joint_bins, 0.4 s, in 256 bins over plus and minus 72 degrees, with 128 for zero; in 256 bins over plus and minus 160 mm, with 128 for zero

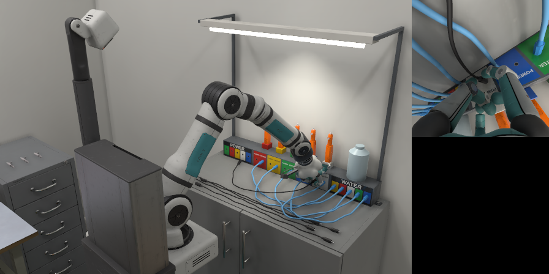R joints 10 29 101 24 19 -35, 727 -88 44, 54 3 -84, 84 5 54, 39, tips 0 28 100, 16 -6 145, 16 22 108, -16 22 108, -13 -6 143. Torso joints 528. Base. Camera -586 -856 875, 63 67 -39, 72 -70 -3

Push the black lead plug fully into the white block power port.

123 115 136 112 138 146 63 128 128 128 128 128 128 128 128 128 128 128 128 127 129 129 128 128 128 128
